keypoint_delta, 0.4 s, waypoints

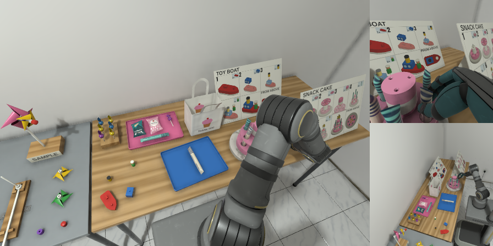R 382 619 486, -53 73 43, 63 0 78, 15, tips 14 24 105, 18 51 105, 4 51 105. Base. Camera 773, 0 75 66, 100 0 0

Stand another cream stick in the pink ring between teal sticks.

R500503500509501511491501488t499506498i500497499m500498500 B500500500
